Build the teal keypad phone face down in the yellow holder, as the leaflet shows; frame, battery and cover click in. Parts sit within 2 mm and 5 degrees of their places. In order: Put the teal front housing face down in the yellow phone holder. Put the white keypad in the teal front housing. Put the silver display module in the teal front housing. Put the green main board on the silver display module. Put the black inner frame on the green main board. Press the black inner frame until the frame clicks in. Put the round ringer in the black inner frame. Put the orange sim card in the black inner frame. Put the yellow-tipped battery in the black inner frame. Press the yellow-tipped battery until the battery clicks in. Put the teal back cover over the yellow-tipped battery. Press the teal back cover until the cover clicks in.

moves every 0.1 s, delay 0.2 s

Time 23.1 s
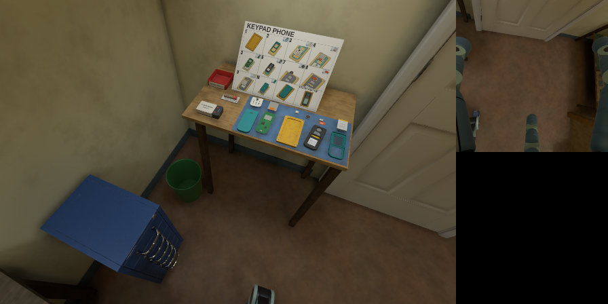C555 R640584286553574542568492427142t500418647i571541647m429541647e539505216

hold
B503502500
B511507500
B522513500
B532519500
B541525500
B548530500
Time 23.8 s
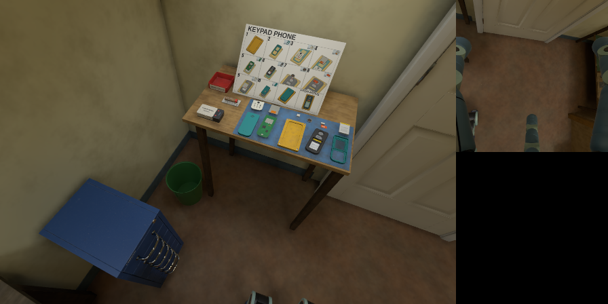C554 R640584286553573542568493427142t500418647i571541647m429541647e539506215

B552532501
B555534501
B554533500
B552532500
B547528500
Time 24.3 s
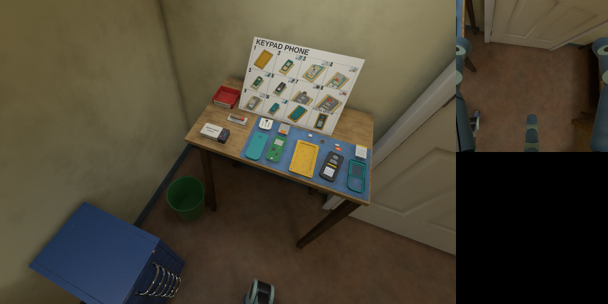C555 R640584286553574542568492427142t500418647i571541647m429541647e539505212

B540524500
B531519500
B521513501
B511507500
hold
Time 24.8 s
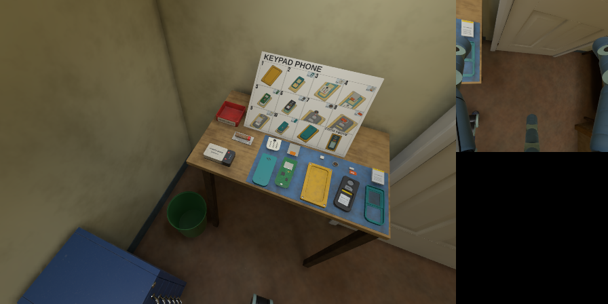C555 R640584286553574542568492427142t500418647i571541647m429541647e539505214

hold
hold
hold
hold
hold
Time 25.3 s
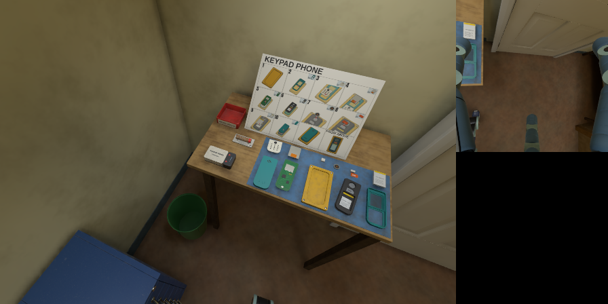C554 R640584286553574542568492427142t500418647i571541647m429541647e539505217

hold
R500504503496495499500t500507500i494497500m506497500
R501508507491489497500t500512500i490494500m510494500
R501512511487482495500t500511500i490494500m510494500
R501516514483476494500t500509499i491495499m509495499
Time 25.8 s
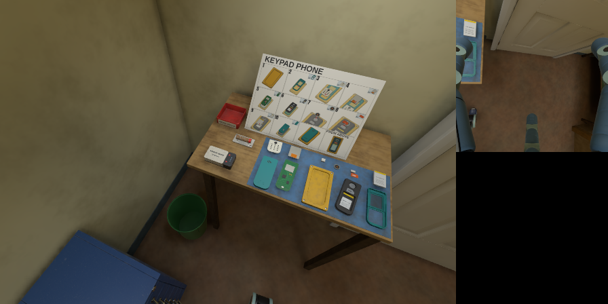C555 R640585287552575542571489431140t500422647i568539647m432539647e540505217

R500519515481472493500t500506500i491495500m509495500
R500521516481470493500t500505500i490495500m510495500
R499522516481469493500t500506500i496498500m504498500
R499522516482469493500t500507500i496498500m504498500
R498522516482468494500t500503500i500499500m500499500
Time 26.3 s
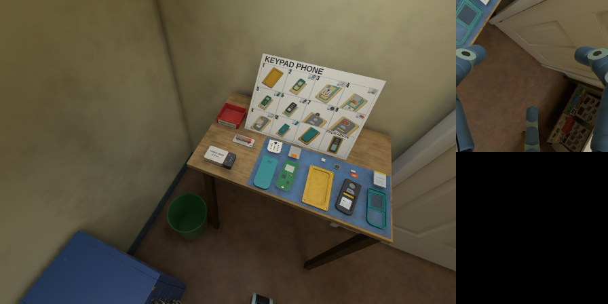C555 R640595295542582539591463481108t500435647i552531647m448531647e549505223

R497522516483467494500t500506501i486491500m514491500
R497522515484467494500t500501500i498499500m502499500
R496524514484466494500t500502500i497498500m503498500
R496524514485466495500t500501499i505503499m495503499
R495524513486466496500
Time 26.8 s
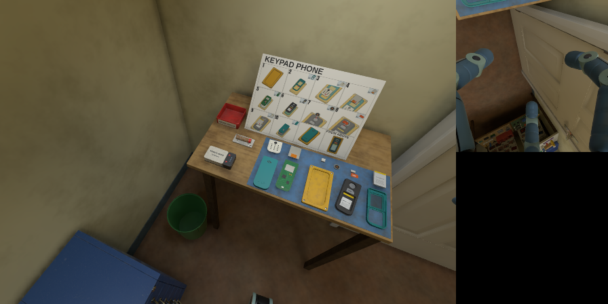C555 R638608303530590532576457548092t500442647i545526647m455526647e561508233

R495525513487465496500
R494525512487466496500i501501500m499501500
R493525512488465496500
R493524511489465497500
R492525511489464498500
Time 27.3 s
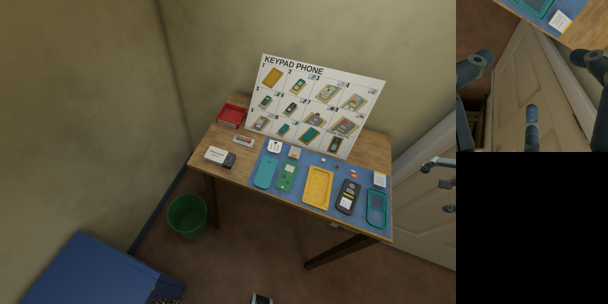C555 R635622309519595524525472593097t500443646i549528646m451528646e570513243

R492526510489464498500
R492526510490464499500
R491526509491464500500
R491526508491464500500
R489527507492463501500
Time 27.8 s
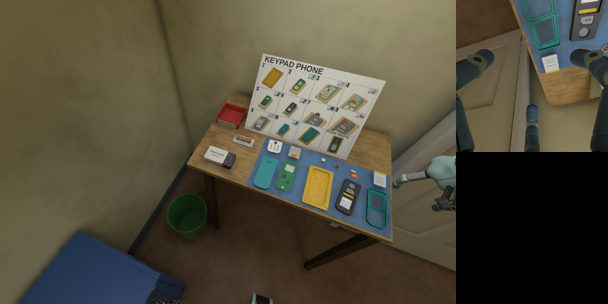C555 R630636315509599513459491591097t500443646i549529646m451529646e578519254

R490525507493465501500
R491523506494468501500
R492518504495476502500
R494513503496482502500
R497506501498491501500
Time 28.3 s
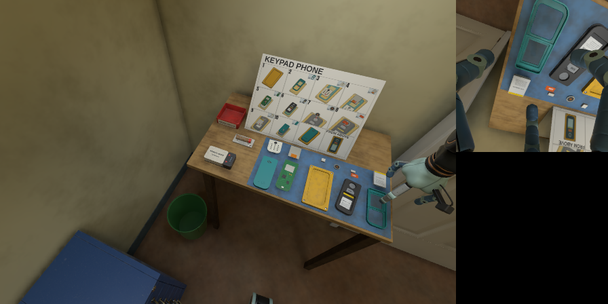C555 R625649318501600502413500549097t500443646i549529646m451529646e583528264

R499502500500497500500
hold
hold
R497514497
R493528494500500500500
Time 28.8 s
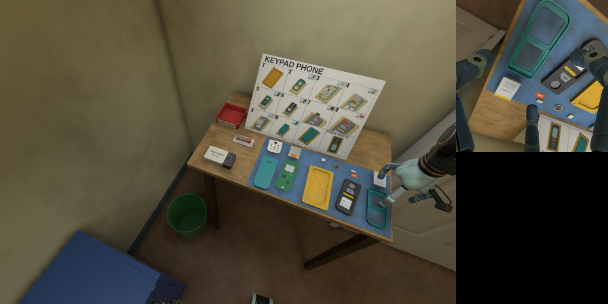C555 R624651318500600500407500538097t500443646i549529646m451529646e584530267

R491535493500499500500
R492532494
R495526496
R499520498
R500512500
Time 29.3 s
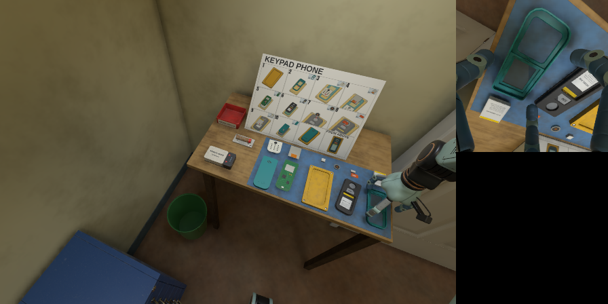C555 R620666315500600500407500537097t500443646i549529646m451529646e586535271

R500507500
R500503500
hold
hold
Rt500512500i489493500m511494500
hold
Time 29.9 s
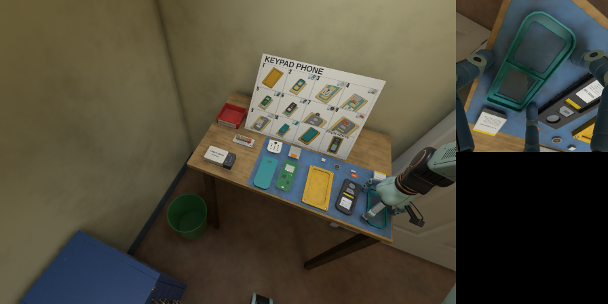C555 R620671315500600500407500537097t500443646i549529646m451529646e588538274

R500501500m511494500
Rt500499500i489494500m505497500
R501501500t500502500i496498500
Rt500504500i497498500m502498500
Rt500506500m502497500
Ri498497500
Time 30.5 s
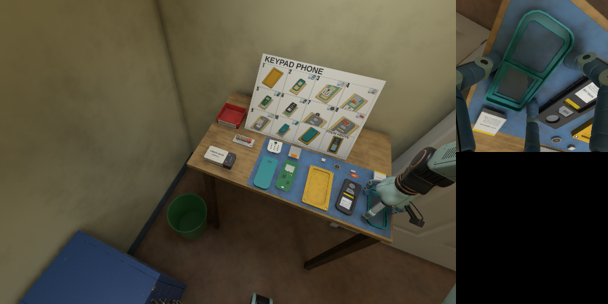C555 R620671315499600500407499537080t500452647i542525646m460524647e588538274

R500498500m502496499
R500493500i497496500
R496488502
R488484505
R478484510
R468485515i499497500m501496500
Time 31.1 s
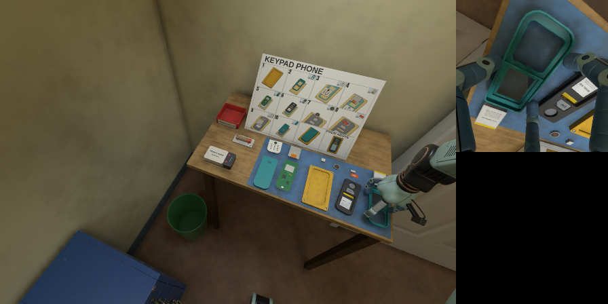C555 R619667316500600500407500537078t500453647i541524646m460524646e587536272

R461491517
R457496519500501500500
R456499519
R456500520
R456500520500500501500
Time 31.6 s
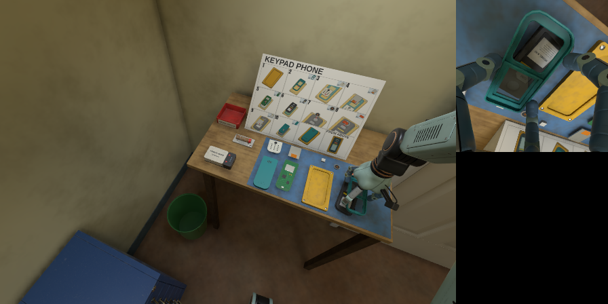C555 R600662324501600500408501538079t500452647i542524646m460523646e576532273

R459500518500501501500
R466500515
R473500511
R483500507
R493500503
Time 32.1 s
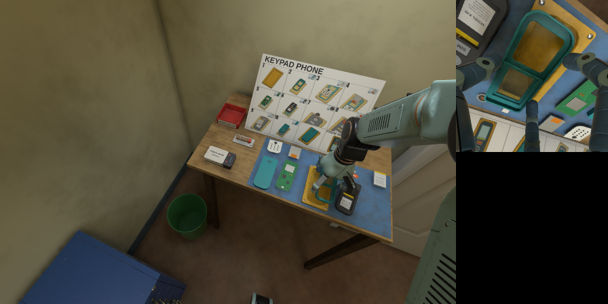C555 R578662333501600500408501539079t500452647i542524646m460523646e566533278

hold
hold
hold
R501507500
R501513499500499500500
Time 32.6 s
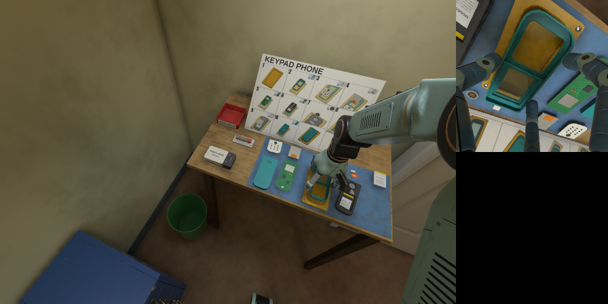C555 R575662334500600500408500539079t500452647i542524646m460523646e564533279

R500514499
R500511500
R500507500
R500504500
R500503500
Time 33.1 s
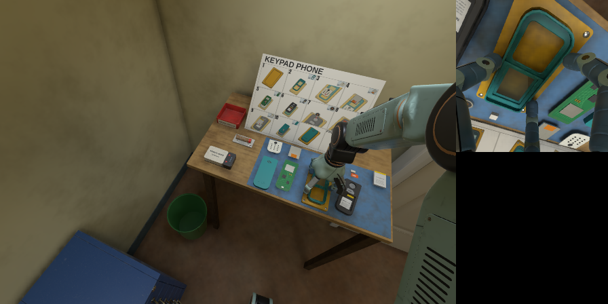C555 R576668334500600500408500538079t500452647i542524646m460523646e565536281

hold
hold
R500500500
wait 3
Rt500503499i500498500m501498500
Rt500501500i500499500m500499500
Rt500498500i502501500m498501500
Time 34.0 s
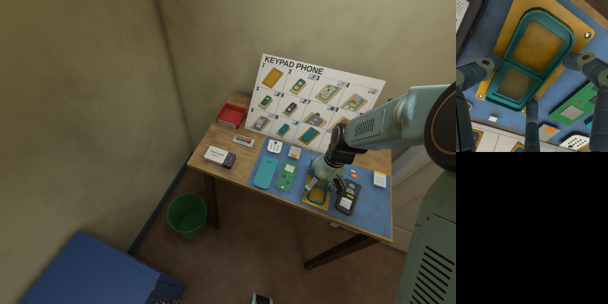C555 R576668334500600500408500538079t500452647i542524646m460523646e565537282

Rt500496500i504502500m496502500
Rt500496500m496502500
hold
Ri503502500
hold
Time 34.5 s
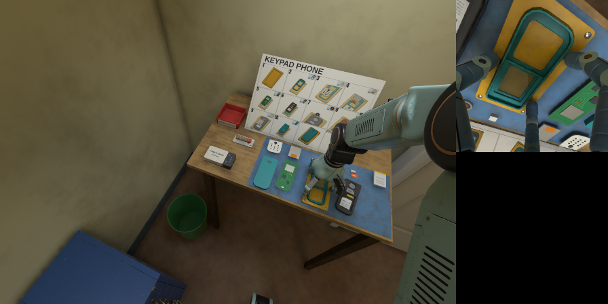C555 R576668334500600500408500538087t500448647i544526646m456525646e565536282

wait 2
R500494500t500509499i492495500m509495500
R499488501t500512499i489494500m510494500
R496482506500498500500t500512500i489494500
R491480513500495500500t500505500i496497500
R485482521500491500500t500500501m501500500
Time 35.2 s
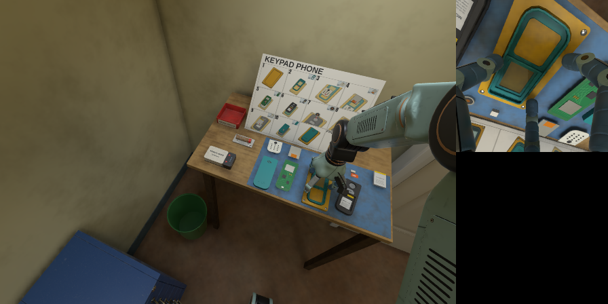C555 R575665335500600500407500538071t500456646i539523646m463521646e564535281

R480485528500489500500t500507499i490494498m510494498
R477491532500488500500t500501500i499500500m501500500
R475497534500487500500t500509498i490495498m510494498
R475500536500486500500t500498500i503502501m496502501
R475500535500486500500
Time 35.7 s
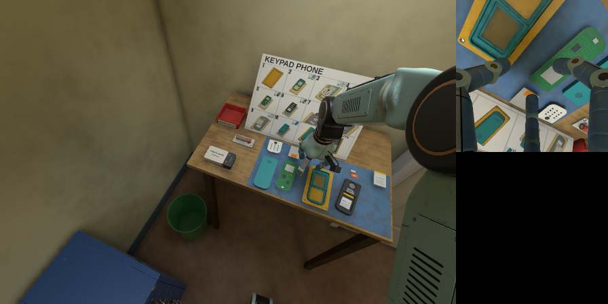C555 R565657349500600500402500520057t500463646i532518646m469518646e560536282

R475499535501486501500t500495501
R475499536501486501500
R477500533500487500500
R479500530500489500500
R482500524501491500500
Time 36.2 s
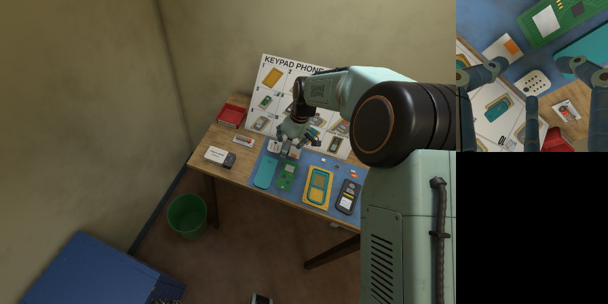C555 R552657368500600499400500494062t500461646i534520647m466519646e553548292

R488500517501493500500
R494500509
hold
hold
hold
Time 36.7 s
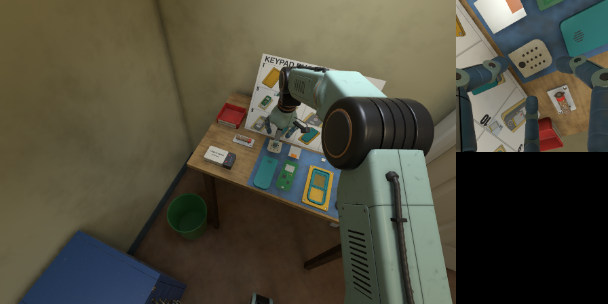C555 R545657377500600499402500481062t500460647i534520647m466519646e548558298

R501514500500499500500
R502527500
R502528501500499500500
R501520501
R500512500
R500507499
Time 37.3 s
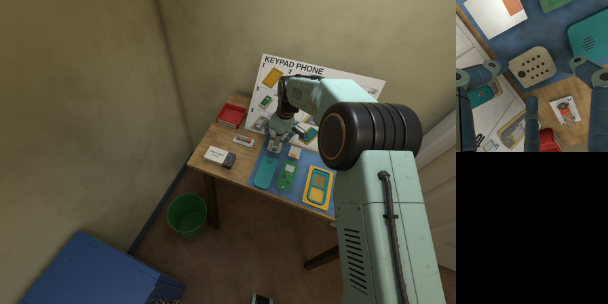C555 R546665377500600499402500480062t500460647i534520647m466519646e549562300

R500504499
hold
hold
hold
Rt500512500i490494500m510494500
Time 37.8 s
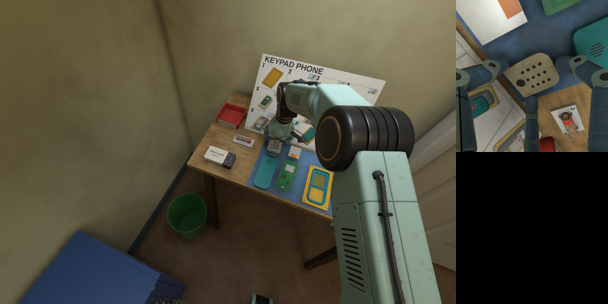C555 R546669377500600500402500480062t500460647i534520647m466519646e549564301

hold
Rt500512500i490494500m510494500
Rt500503499i496497499m504498499
Rt500503498i496498498m505497498
hold
Rt500503499
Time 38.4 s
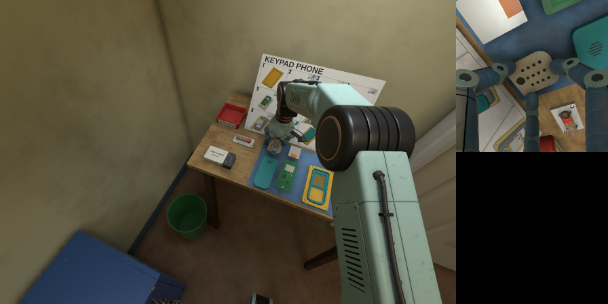C554 R546668377500600500402500480047t500469647i528516647m472517647e549564301

hold
R500499500
R500495500
R503489496
R507486488
R512485479500501500500
R517487470
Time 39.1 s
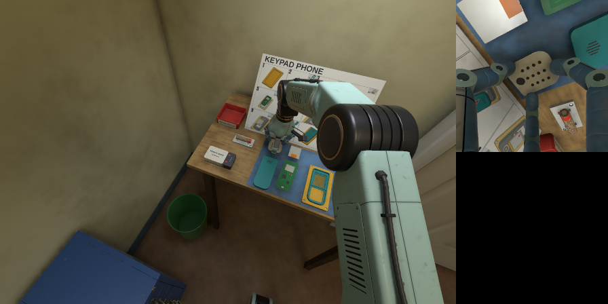C555 R546666377500600500402500480048t500469646i528516646m472517647e549562300

R521491464500502500500
R523496459
R525499457499502500500
R524500457499502500500
R524500458
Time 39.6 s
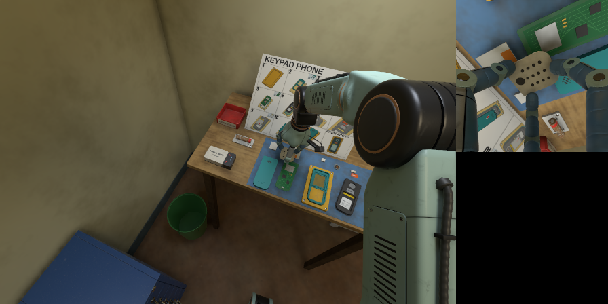C555 R556661360500600501402500482048t500469646i528516646m472517647e554545290

R524500457499501500500
R523500458499502500500
R522500462
R519500467500501499500
R515500474500501499500
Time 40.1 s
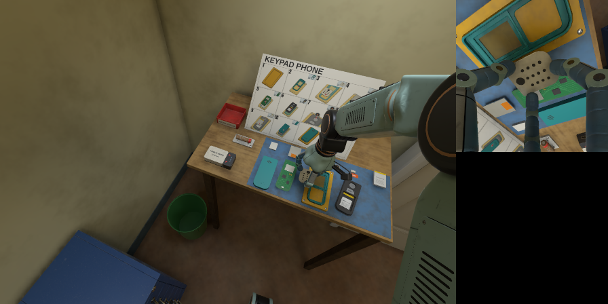C555 R569661337500600500401500485048t500469646i528516646m472517647e561533279

R509500484499501500500
hold
hold
hold
R499507500
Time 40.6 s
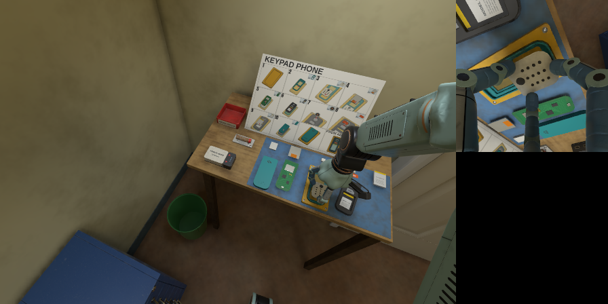C555 R575661325500600500401500487048t500469646i528516646m472517647e564528274

R499513500
R500513500
R500510500
R500508499
R500505500
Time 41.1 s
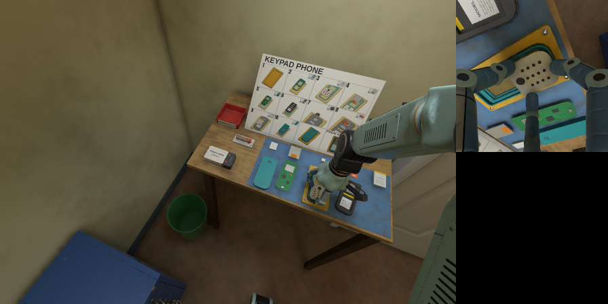C555 R575665325500600500401500487048t500469646i528516646m472517647e565531276

hold
R500501500
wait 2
Rt500502499i496498499
Rt500499500i499500500m502499499
Rt500497500i502501500m499501500
Rt500496500i503502500m497501500
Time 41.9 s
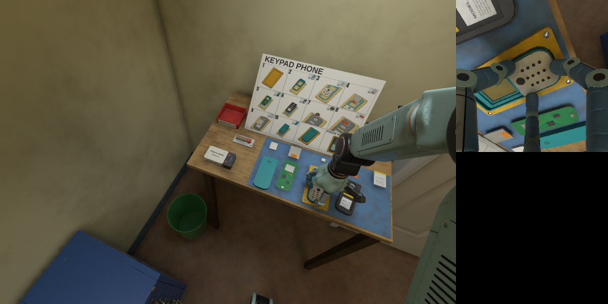C555 R575667325500600500401500487048t500469646i528516646m472517647e565532278

Rt500496500
Ri503502501m497502500
hold
Ri500501500m497502500
hold
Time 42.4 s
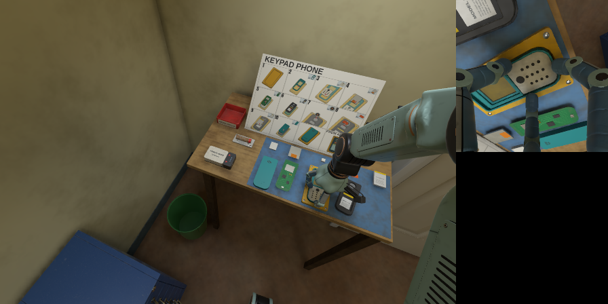C555 R575667325500600500401500487053t500464646i531517646m470517646e565532278

hold
R500494500t500503500i496497499m503498500
R499487502t500513496i483490494m517490495
R497482508t500524491i470482486m530482486
R496482516t500528488i468481481m533481481
R494483527t500490504i513507505m489507505
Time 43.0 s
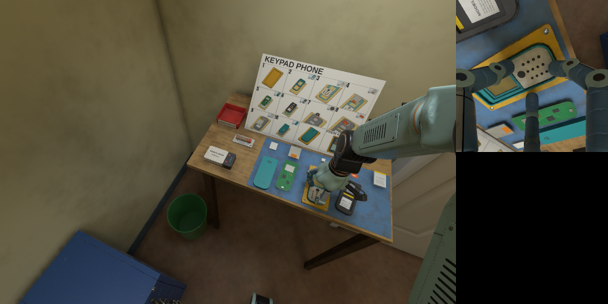C555 R575664326500600500401500487037t500472645i522513644m477513644e564530276

R491486535i523514511m478513511
R489492541
R489498543
R489500545
R489501545
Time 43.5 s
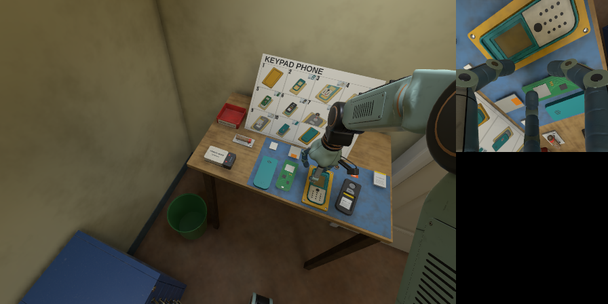C555 R570657343500600500401500487046t500467647i527516646m473515646e562533279

R490501542501501500500
R490500538
R493500530
R495500521
R497500511
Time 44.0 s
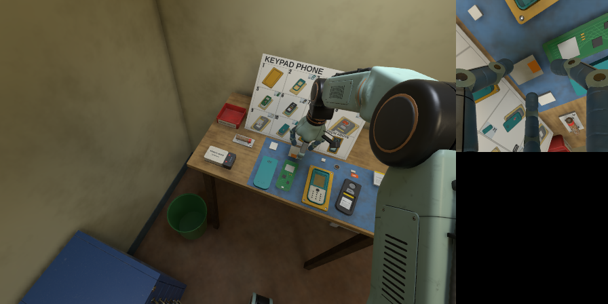C555 R565657365500600500401500488050t500466647i529517647m471516647e559547291

hold
R500500500
hold
R500503500
R501515500
R502526500
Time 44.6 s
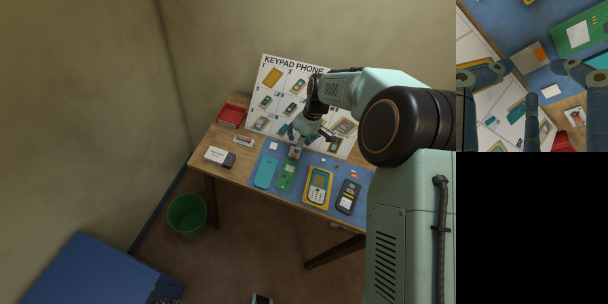C555 R564657370500600500401500488050t500466647i529517647m471516647e558551294

R502527501
R501520500
R500512500
R500507500
R500503500
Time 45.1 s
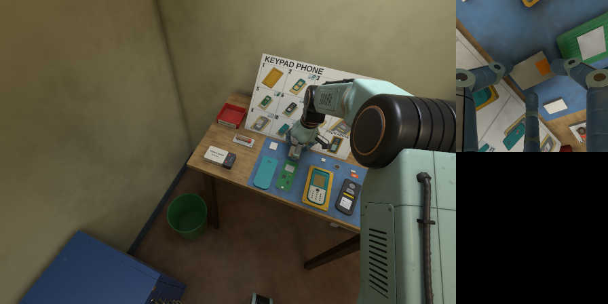C555 R564667370500600500401500488050t500466647i529517647m471516647e558557297

hold
hold
Rt500507500i495497500m506497500
Rt500513500i490494500m511494500
Rt500513500i490494500m511494500
Rt500501499i498499499m502499499
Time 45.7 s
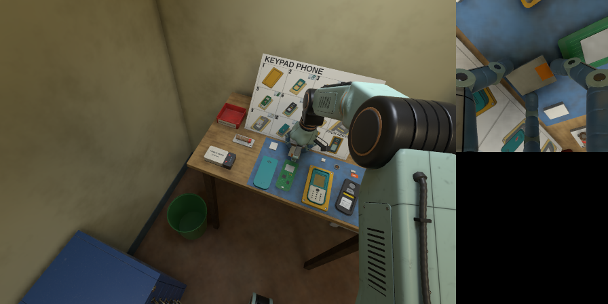C555 R564669370500600500401500488048t500467647i528516647m472516647e558558297

Rt500503498i495497498m506496497
hold
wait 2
R500501500
R500497500
R501492499
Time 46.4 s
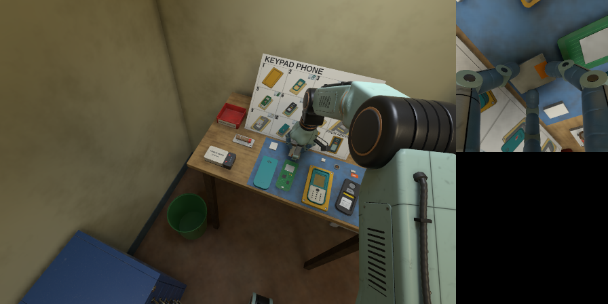C555 R564669370500600500401500488036t500475647i523513647m477514647e558557297

R504487493
R508485484
R512485475
R516488468
R519494464
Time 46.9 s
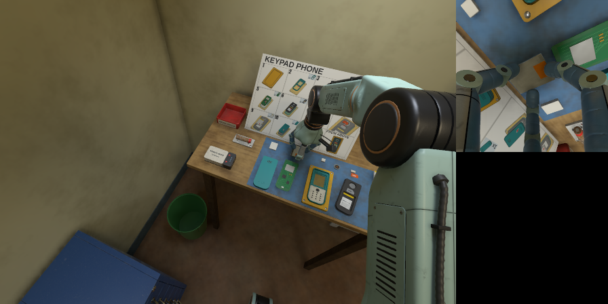C555 R567663365500600501401500488035t500475647i522513646m477514647e559552294

R520498461499499500500
R519500462
R518500465
R514500472
R510500480
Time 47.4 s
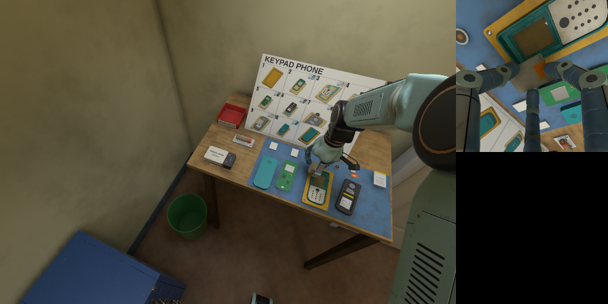C555 R577661345500600500401500487035t500475647i522512646m477514647e564539284

R505500490
hold
hold
hold
R500507501
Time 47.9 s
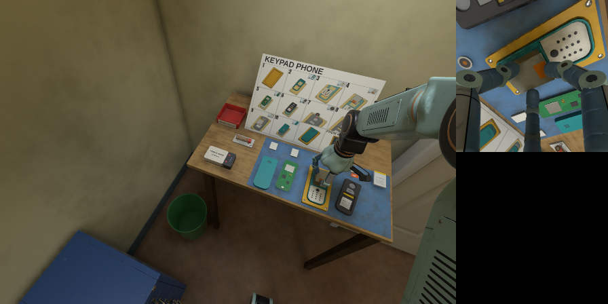C555 R580661338500600500401500487035t500475647i522512646m477514647e566534280

R500513502
R500514502500501500500
R500511501
R499507500
R500504500
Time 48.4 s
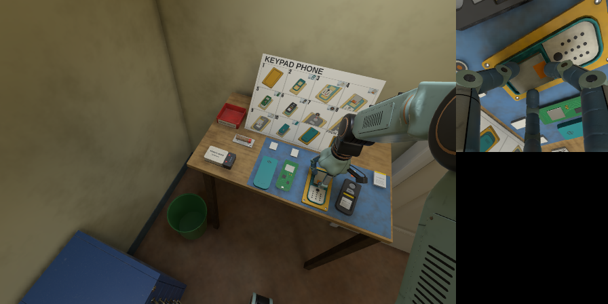C555 R580666339500600500401500487035t500475647i522512646m477514647e567537282

R500502500
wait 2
Rt500503499m504496498
Rt500500499i500500499m501498498
Rt500497500i503502500m498500499
Rt500496500i504503500m497501500
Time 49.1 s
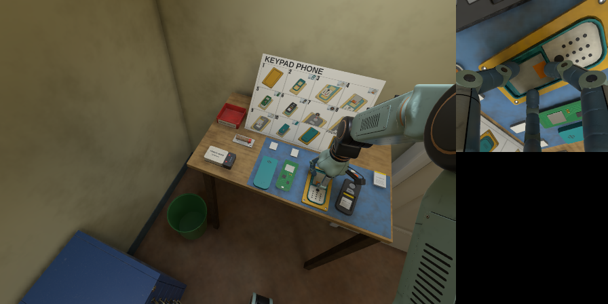C555 R580667339500600500401500488035t500474647i522512646m477514647e567538283

Rt500496500m496501500
Rt500498500m498501500
hold
hold
R500495500t500494500i506503500m494503500
R499488501t500485500i513507500m487508500
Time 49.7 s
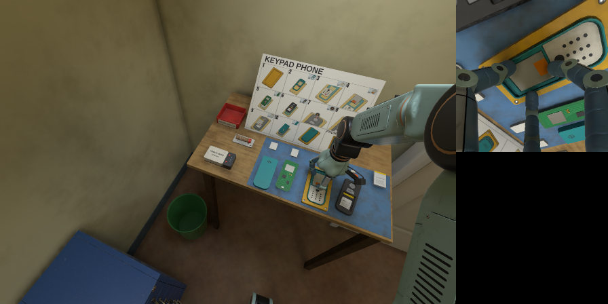C555 R580667339500600500401500488043t500470647i526515646m474515646e567538283

R493483502500504500500
R485482503500508500500i509505500
R476484505500513500500m496502500
R469487507500517500500
R464493509500520501500
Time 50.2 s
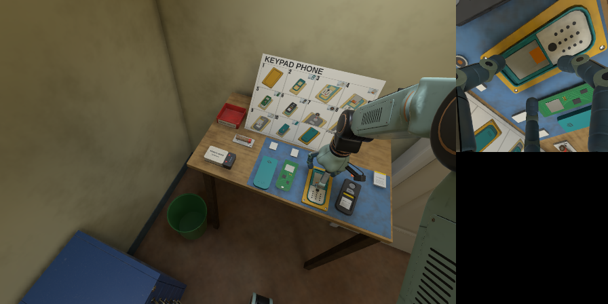C555 R577661339500600500400500493070t500456647i537521646m463522646e565535280

R463498509500520501500
R465500509500520500500
R467500508500519500500
R473500506500515501500
R481500504500510501500
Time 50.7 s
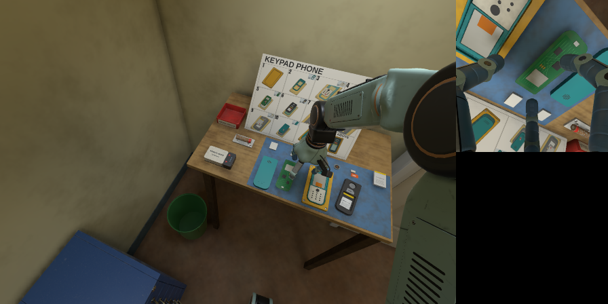C555 R559657344501600500404501529073t500455647i539522646m461522646e556534281

R490500503500505501500
hold
hold
R500500500500500500500
hold
